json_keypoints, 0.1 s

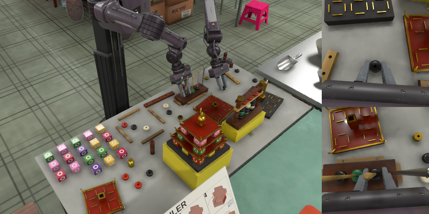R 468 -88 859, 47 -17 -87, -34 -94 0, 31. L 611 90 838, 47 -18 -87, -35 -94 0, 27. Base. Camera 933 -1152 1812, -37 64 -67, 86 50 0
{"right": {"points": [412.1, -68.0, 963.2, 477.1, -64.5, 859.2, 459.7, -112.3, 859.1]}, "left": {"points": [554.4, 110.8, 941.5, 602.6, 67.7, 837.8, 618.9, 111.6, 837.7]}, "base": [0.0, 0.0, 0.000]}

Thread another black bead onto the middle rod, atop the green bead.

{"right": {"points": [409.7, -67.5, 973.3, 474.8, -64.0, 869.3, 457.3, -111.8, 869.3]}, "left": {"points": [555.0, 110.5, 952.5, 607.7, 79.9, 848.7, 614.7, 98.9, 848.6]}, "base": [0.1, 0.0, 0.000]}
